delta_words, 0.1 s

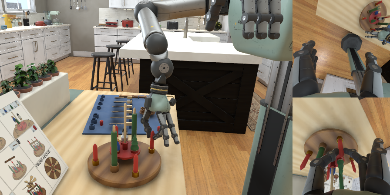R 36 397 728, -10 97 -22, 74 -7 -67, 7, tips 0 -13 144, 23 87 141, 0 11 146, -23 79 144. L 154 15 436, 0 100 0, -27 0 96, 126, tips 0 76 145, 23 -74 147, 0 -74 147, -23 -74 147. Base. Camera 493, 1 34 94, 100 -3 0

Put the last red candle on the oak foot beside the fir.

R down 4 close 7t500521489i500501500m500468479r500500500 L right 0 tipaway 0 B500500500
